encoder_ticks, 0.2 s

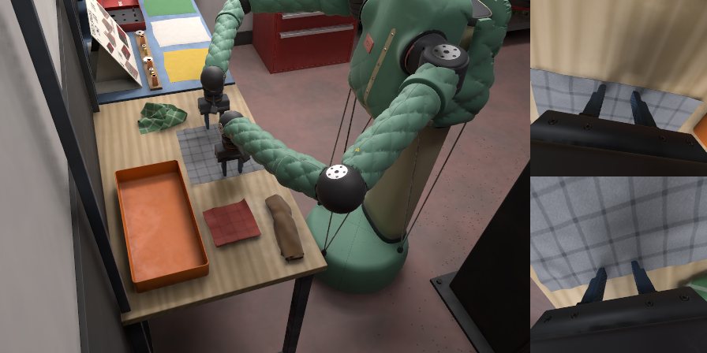R joints 68 48 -86 114 -109 84 -24, 670 -178 864, 0 0 -100, 100 1 0, 44. L joints 83 37 -105 112 77 -74 -12, 670 81 864, 0 -1 -100, 100 1 0, 44. Torso joints 732. Base. Camera 967 1176 2011, -25 -65 -72, -95 31 5
2819,2593,1069,3347,805,3009,1775,44,2995,2472,854,3321,2925,1206,1909,44,732,0,0,2048

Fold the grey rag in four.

2817,2593,1068,3344,804,3007,1772,44,2992,2471,853,3319,2925,1207,1907,44,732,0,0,2048
